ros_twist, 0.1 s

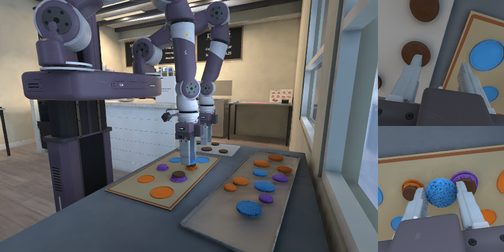R 328 -6 62, 1 0 -100, 0 -100 0, 44. L 317 228 64, 0 -1 -100, 0 -100 1, 54. Base. Camera 556 -580 285, -36 91 -18, 93 37 0

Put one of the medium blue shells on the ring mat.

right_twist: {linear: {x: -0.151, y: 0.177, z: 0.005}, angular: {x: 0.00, y: 0.00, z: 0.00}}
right_gripper: {position: 0.042}
left_twist: {linear: {x: 0.007, y: 0.216, z: -0.004}, angular: {x: -0.02, y: -0.01, z: 0.04}}
left_gripper: {position: 0.054}
cmd_vel: {linear: {x: 0.000, y: 0.000}, angular: {z: 0.00}}
